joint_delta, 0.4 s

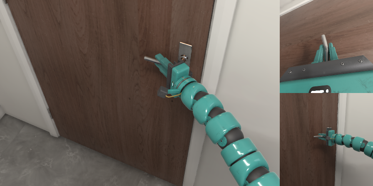R joints 20 25 -14 6 20 -5 67, 1018 -113 1022, 97 23 -7, 9 -6 99, 18. Torso joints 568. Camera 300 186 1881, 57 -18 -80, -34 -94 -3

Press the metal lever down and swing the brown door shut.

R513500495497567506433529
